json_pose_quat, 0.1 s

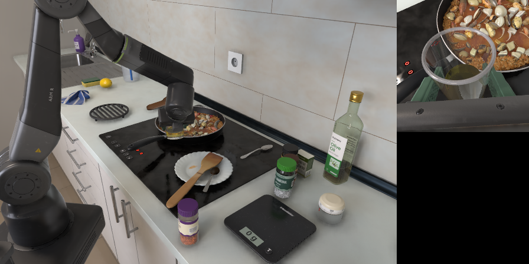R 427 -301 108, 67 24 -71, 34 -94 0, 63. Camera -466 -513 573, 87 12 -47, 14 -99 -1
{"arm": {"position": [0.427, -0.301, 0.108], "rotation": [0.068, -0.909, -0.160, -0.378], "gripper": 0.063}}

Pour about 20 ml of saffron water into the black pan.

{"arm": {"position": [0.442, -0.309, 0.109], "rotation": [0.055, -0.937, -0.165, -0.304], "gripper": 0.050}}
